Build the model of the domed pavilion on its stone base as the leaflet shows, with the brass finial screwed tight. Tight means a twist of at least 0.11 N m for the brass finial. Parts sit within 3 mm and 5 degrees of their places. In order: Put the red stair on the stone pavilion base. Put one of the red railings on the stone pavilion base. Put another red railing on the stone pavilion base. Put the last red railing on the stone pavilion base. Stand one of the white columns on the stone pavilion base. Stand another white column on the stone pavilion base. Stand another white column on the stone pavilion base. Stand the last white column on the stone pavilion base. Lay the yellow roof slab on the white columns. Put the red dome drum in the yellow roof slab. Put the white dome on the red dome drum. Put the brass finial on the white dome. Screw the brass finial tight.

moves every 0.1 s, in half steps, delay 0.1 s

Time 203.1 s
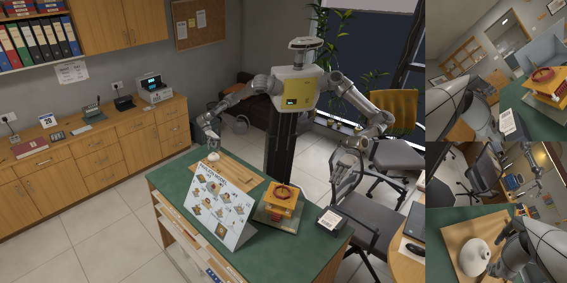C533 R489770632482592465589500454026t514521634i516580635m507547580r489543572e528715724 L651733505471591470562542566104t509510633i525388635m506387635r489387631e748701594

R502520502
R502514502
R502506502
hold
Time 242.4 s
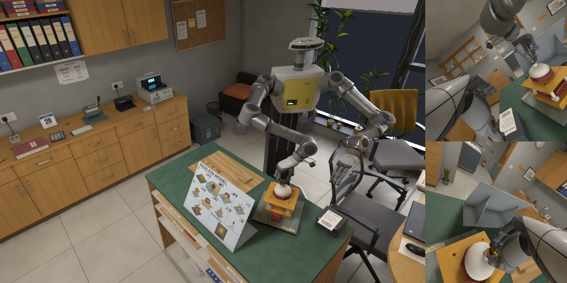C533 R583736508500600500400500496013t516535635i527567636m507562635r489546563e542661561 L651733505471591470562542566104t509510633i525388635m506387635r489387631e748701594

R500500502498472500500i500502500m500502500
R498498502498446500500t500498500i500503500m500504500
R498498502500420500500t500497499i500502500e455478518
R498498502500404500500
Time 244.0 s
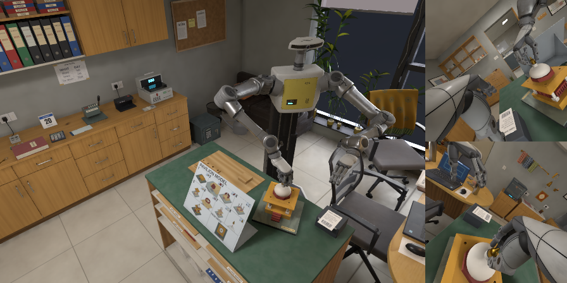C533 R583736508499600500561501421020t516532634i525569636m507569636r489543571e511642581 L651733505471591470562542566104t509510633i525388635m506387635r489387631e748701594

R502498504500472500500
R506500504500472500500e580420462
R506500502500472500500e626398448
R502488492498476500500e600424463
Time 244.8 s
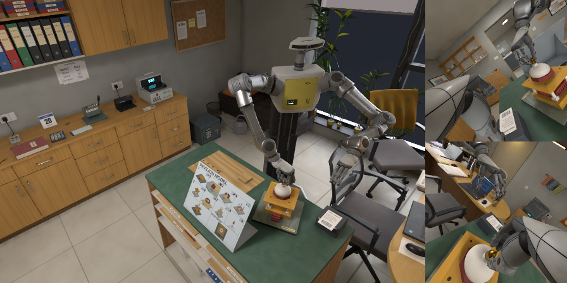C533 R584735507500600499585500448022t515531635i525569636m507569636r489543571e529624573 L651733505471591470562542566104t509510633i525388635m506387635r489387631e748701594

R502500504502482498500t500501500
R502498502500482500500e513512487
R502500504500484500500
R500498504500482500500e512514489
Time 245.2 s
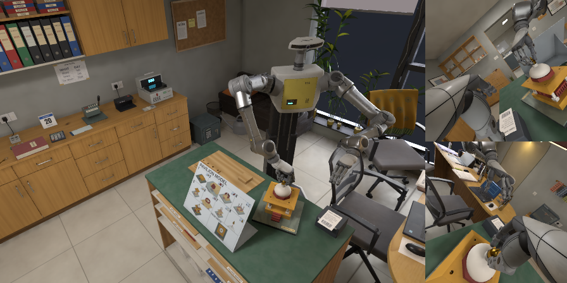C533 R583736507500600500591500459020t516532634i525569636m507569636r489543571e530625572 L651733505471591470562542566104t509510633i525388635m506387635r489387631e748701594

R500498504500482500500
R500498502500482500500e510516490
R502498502500474500500
R502498502500444498500e515544479
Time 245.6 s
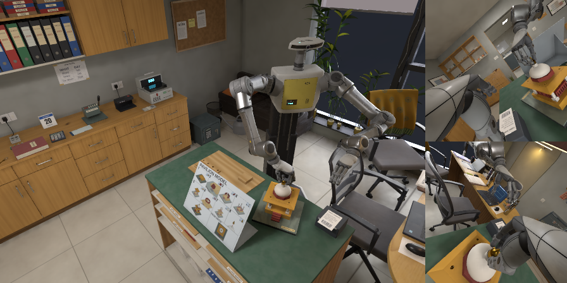C533 R584736508500600500596500471020t516532634i525569636m507569636r489543571e531627571 L651733505471591470562542566104t509510633i525388635m506387635r489387631e748701594

R504498504500414500500e519578469
R500500502500398502500e530598463
R498500502502394502500e544608462
R500500504502394500500e560610461
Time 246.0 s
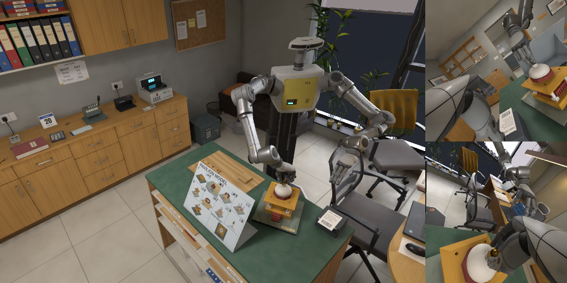C533 R584736508500600498597500524021t515531635i525569636m507569636r489543571e534638566 L651733505471591470562542566104t509510633i525388635m506387635r489387631e748701595

R498500506502394502500
R500498506502396502500
R504496506502398502500
R504496506502414502500
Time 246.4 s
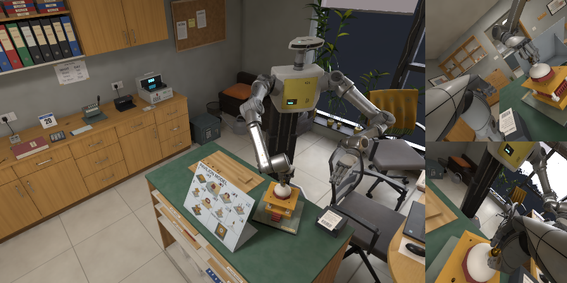C533 R583736508501600499555500583021t515532634i525569636m507569636r489543571e547653560 L651733505471591470562542566104t509510633i525388635m506387635r489387631e748701595

R504496506500436502500
R500498504500466502500
R500498504500488502500
hold
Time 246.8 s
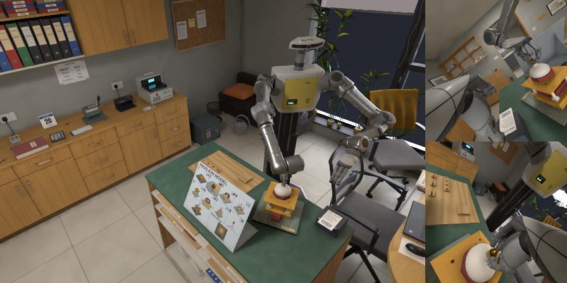C533 R584736508501600500512500599021t515532635i525569636m507569636r489543571e559655557 L651733505471591470562542566104t509510633i525388635m506387635r489387631e748701595

hold
hold
hold
R500498508
hold
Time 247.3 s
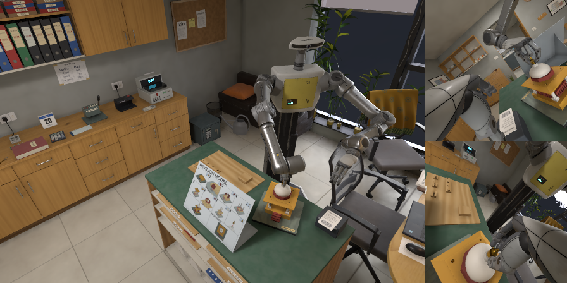C533 R584736508500600500511500599021t515532635i525569636m507569636r489543571e560655557 L651733505471591470562542566104t509510633i525388635m506387635r489387631e748701595

R498498508
Rt500501499
Rt500502499
Ri500499500m500499500
Rt500501500i500495500m500495500
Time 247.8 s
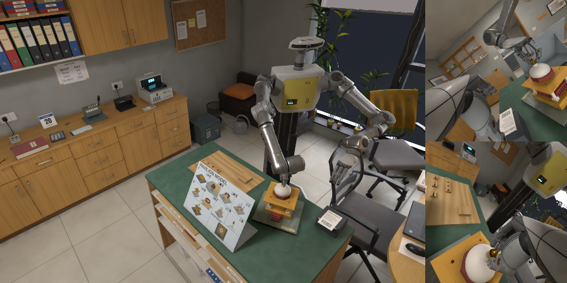C533 R584736508500600500511500599022t515531634i525569636m507569636r489543571e559655557 L651733505471591470562542566104t509510633i525388635m506387635r489387631e748701595

Ri500494500m500494500
R500498506500502500500i500494500m500494500
Rt500501500i500493500m500494500
R500498504500504500500i500494500m500494500
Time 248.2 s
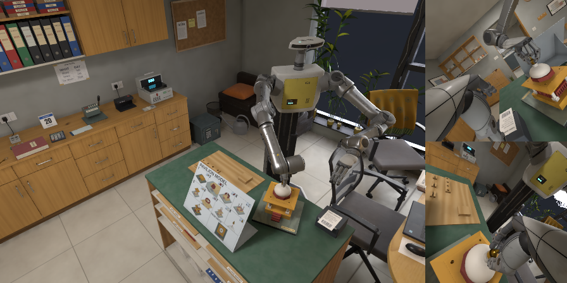C533 R584736508500600500512500599016t515530634i526563636m507563636r489543571e559655557 L651733505471591470562542566104t509510633i525388635m506387635r489387631e748701595

Rt500502499i500498499m500499499
R498500504500518500500t501508498i499497498m499498498r500500499
R500500504500540500500t501510498m499498498r500500497
R498498504498570500500i499496499m500497499
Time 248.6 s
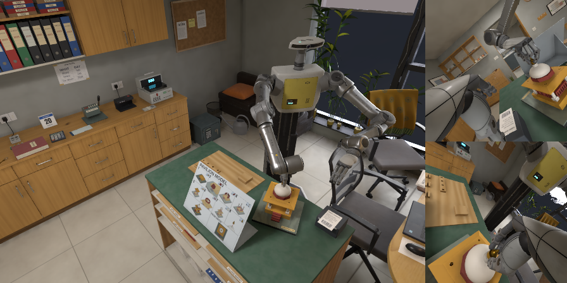C533 R584736508500600500521500598014t515531634i526561636m507561635r489543571e558655557 L651733505471591470562542566104t509510633i525388635m506387635r489387631e748701595

R498498504498596500500t501507499r500500497
R496498504500612498500t500506499i499495498r500500497
R496498504500616498500r500500497
R496498502498616498500e398468547
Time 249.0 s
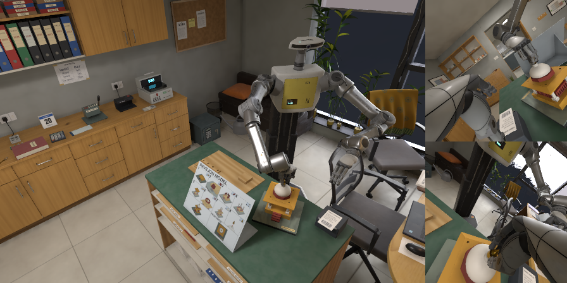C533 R584736508499600500578501563013t515532634i526561636m507560635r489543567e542653561 L651733505471591470562542566104t509510633i525388635m506387635r489387631e748701595

R498498502498616498500t500507498i499496499r500501498
R498498502498616496500
R498496504498616496500e440454545
R498498504498616498500t500507499r500501498
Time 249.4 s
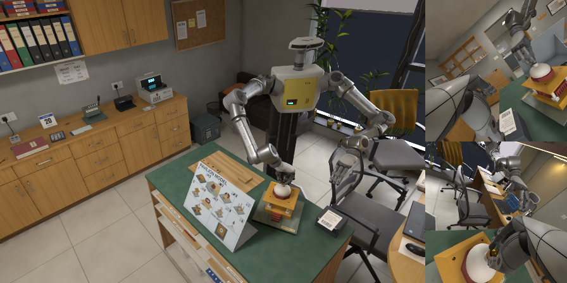C533 R584736508499600501599501486012t516532634i526561636m507560635r489544564e523644572 L651733505471591470562542566104t509510633i525388635m506387635r489387631e748701595

R500498504498616500500
R502498504498614500500
R504498504498616500500
R502496502498616500500e583438474
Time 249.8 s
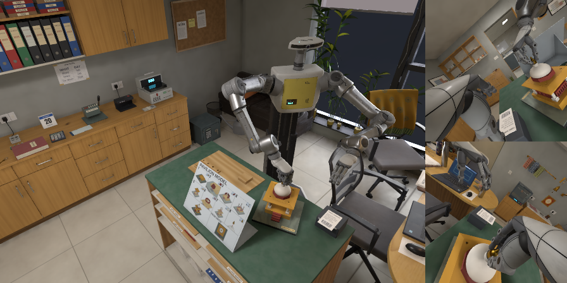C533 R584736508501600501558500418012t515532635i526561636m507561636r489545562e522629576 L651733505471591470562542566104t509510633i525388635m506387635r489387631e748701595

R498496502498616502500e567476473
R494500506500616504500e547516470
R496500508500616504500e532546466
R496500508500616504500e530570463
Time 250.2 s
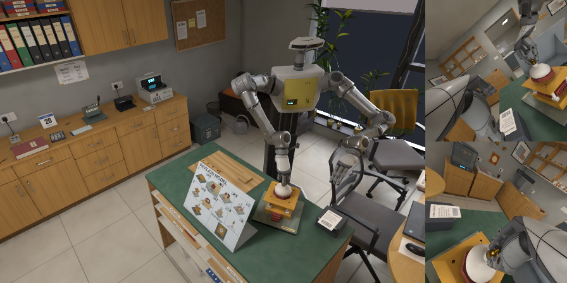C533 R583736507502600500479500402013t515532635i526561636m507561636r489545562e534623571 L651733505471591470562542566104t509510633i525388635m506387635r489387631e748701594

R500498508502616504500e550560460
R502498506502616504500e576540458
R504498506502614504500
R504498506502602504500e581528468
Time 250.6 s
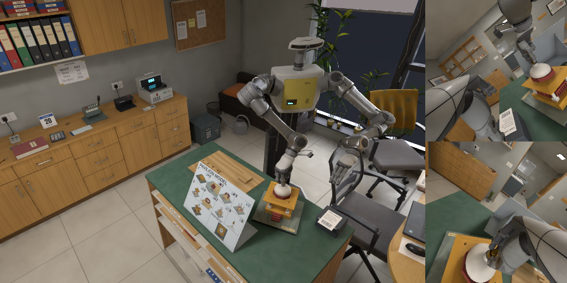C533 R583736508502600499414501448013t515532635i526561636m507561636r489545562e542633564 L651733505471591470562542566104t509510633i525388635m506387635r489387631e748701594

R504498506502584504500
R502498504502554502500
R500498504500524502500
hold
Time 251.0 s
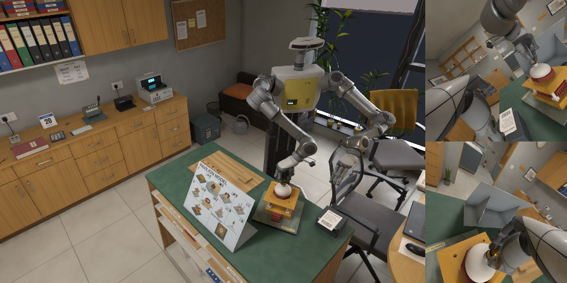C533 R583736508501600500400501497013t515532635i526561636m507561636r489545562e553637560 L651733505471591470562542566104t509510633i525388635m506387635r489387631e748701594

hold
Rt500506498
Rt500505499m500498499r500500501
Rt500504499r500500502
R500498500t500505499
Rt500505499i499496499
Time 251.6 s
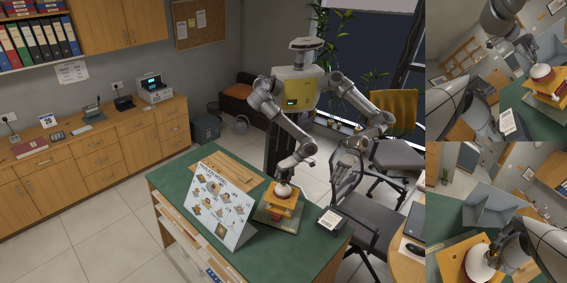C533 R583736508500600500400500497013t515532635i526561636m507561636r489545563e554637560 L651733505471591470562542566104t509510633i525388635m506387635r489387631e748701594

hold
hold
Rt500503499i499497499m500498499
R500500502500498500500t500501500i500499500m500499500
Rt500499500i500501500m500501500
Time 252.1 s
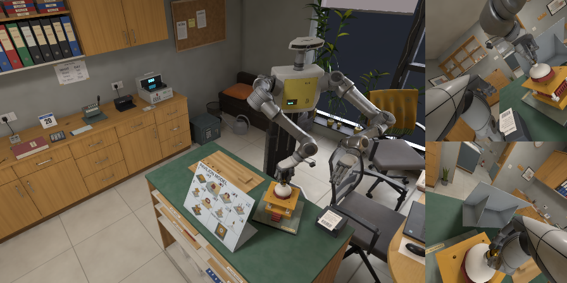C533 R583736508500600500400500497013t515532635i526561636m507561636r489545564e554638560 L651733505471591470562542566104t509510633i525388635m506387635r489387631e748701594

R500500502500494500500
R500500502500476500500t500499500i500501500m500501500
R500498502500452500500t500499500i500501500m500501500e480488507
R498498502500424500500t499496500i500504500m500504500
